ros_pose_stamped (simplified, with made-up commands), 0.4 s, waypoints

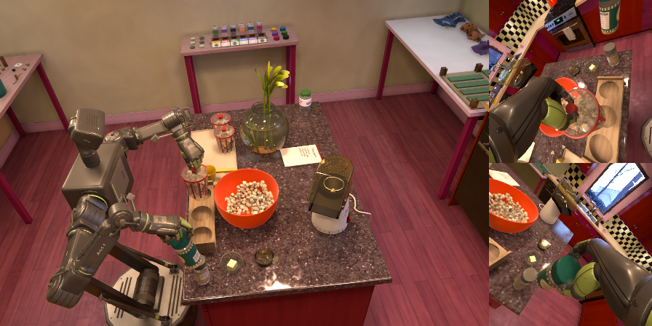R 409 -364 1249, 21 0 -98, 95 25 20, 57, tips 15 10 124, 24 82 126, 6 82 126, -10 43 56, -22 41 51. L 417 3 1218, 0 0 -100, -71 71 1, 9, tips 14 -30 124, 15 -62 125, 6 -46 62, -10 -43 55, -22 -42 50. Base. Camera 699 -1150 2267, -5 75 -66, 100 0 -7
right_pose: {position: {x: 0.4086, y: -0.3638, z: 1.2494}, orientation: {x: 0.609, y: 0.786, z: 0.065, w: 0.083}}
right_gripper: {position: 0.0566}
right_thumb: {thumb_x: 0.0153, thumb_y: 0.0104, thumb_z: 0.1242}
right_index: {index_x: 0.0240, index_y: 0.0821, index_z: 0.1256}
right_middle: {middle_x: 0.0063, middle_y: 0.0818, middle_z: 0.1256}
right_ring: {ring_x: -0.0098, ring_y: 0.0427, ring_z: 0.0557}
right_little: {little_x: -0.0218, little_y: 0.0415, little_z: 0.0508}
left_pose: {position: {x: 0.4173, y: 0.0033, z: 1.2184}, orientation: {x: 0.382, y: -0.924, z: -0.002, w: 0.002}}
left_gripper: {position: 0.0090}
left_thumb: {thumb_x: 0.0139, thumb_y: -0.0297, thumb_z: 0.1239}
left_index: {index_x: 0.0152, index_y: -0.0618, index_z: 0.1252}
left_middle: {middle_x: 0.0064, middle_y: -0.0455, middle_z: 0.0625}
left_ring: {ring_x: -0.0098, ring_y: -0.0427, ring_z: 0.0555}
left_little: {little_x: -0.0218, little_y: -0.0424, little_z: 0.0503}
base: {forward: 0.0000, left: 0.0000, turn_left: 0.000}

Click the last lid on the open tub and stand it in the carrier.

right_pose: {position: {x: 0.4084, y: -0.3637, z: 1.2498}, orientation: {x: 0.609, y: 0.786, z: 0.064, w: 0.083}}
right_gripper: {position: 0.0414}
right_thumb: {thumb_x: 0.0171, thumb_y: 0.0433, thumb_z: 0.1172}
right_index: {index_x: 0.0215, index_y: 0.0652, index_z: 0.1235}
right_middle: {middle_x: 0.0062, middle_y: 0.0648, middle_z: 0.1216}
right_ring: {ring_x: -0.0107, ring_y: 0.0425, ring_z: 0.0558}
right_little: {little_x: -0.0214, little_y: 0.0413, little_z: 0.0511}
left_pose: {position: {x: 0.4232, y: -0.0871, z: 1.2010}, orientation: {x: 0.347, y: -0.938, z: 0.003, w: 0.004}}
left_gripper: {position: 0.0000}
left_thumb: {thumb_x: 0.0179, thumb_y: -0.0507, thumb_z: 0.1169}
left_index: {index_x: 0.0193, index_y: -0.0407, index_z: 0.1171}
left_middle: {middle_x: 0.0064, middle_y: -0.0457, middle_z: 0.0625}
left_ring: {ring_x: -0.0102, ring_y: -0.0432, ring_z: 0.0559}
left_little: {little_x: -0.0215, little_y: -0.0424, little_z: 0.0503}
base: {forward: 0.0000, left: 0.0001, turn_left: 0.000}
